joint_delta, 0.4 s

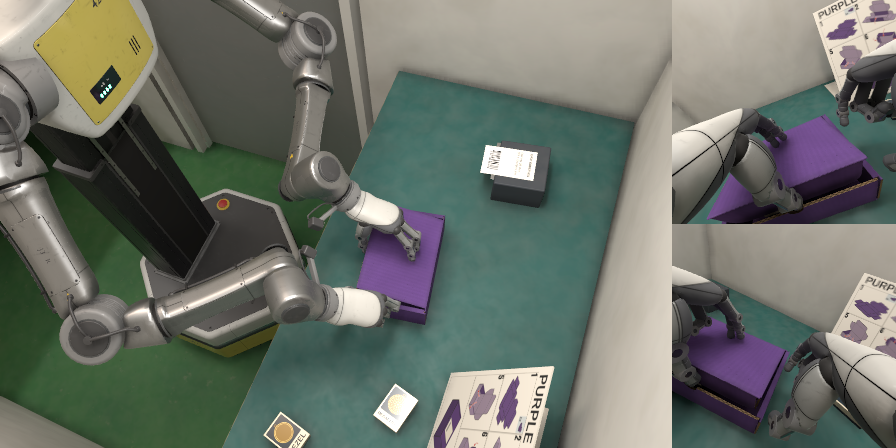R joints 32 38 -43 94 39 -52 45, 693 -176 96, -4 31 -95, 99 16 2, 42, tips 12 11 131, 16 91 132, 7 47 80, -11 43 72. L joints 49 16 -71 84 7 -75 100, 681 -59 100, 15 -18 -97, -97 -23 -10, 80, tips 11 -5 135, 26 -103 136, 6 -100 136, -11 -44 71. Torso joints 837. Base. Camera 918 -522 1188, -29 39 -87, 91 39 -13

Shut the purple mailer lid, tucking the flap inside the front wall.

R500500500500500500500501t500500500i500500500m500500501r500501500 L502496517494555496480504t500503501i500496500m499500501r500500500 B500500500
